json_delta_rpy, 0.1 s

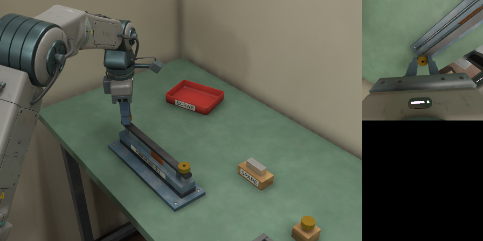R 615 138 96, 0 -1 -100, -79 -61 0, 27. Camera -74 -520 730, 67 47 -57, 57 -82 -2

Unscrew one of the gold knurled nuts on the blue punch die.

{"arm": {"rotation": {"roll": 0.1, "pitch": -0.1, "yaw": 11.2}, "grip": 0.19}}
